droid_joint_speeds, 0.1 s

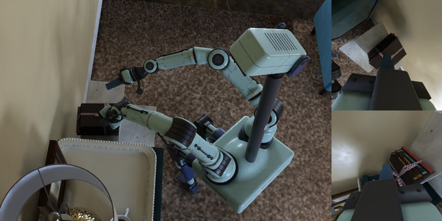R joints -15 60 29 66 10 11 6, 510 256 715, 38 81 -45, 7 -51 -86, 0. L joints 11 6 -5 106 -37 30 100, 382 396 724, 36 21 -91, 93 4 37, 0. Torso joints 99. Camera -173 738 2258, 25 -35 -90, -67 -73 10

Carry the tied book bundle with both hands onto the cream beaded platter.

[0.20, 0.71, 0.67, -0.46, -0.22, -0.13, -0.54, 1.00, -0.20, 0.30, -0.27, 0.01, -0.63, -0.23, 1.13, 1.00, 0.000]
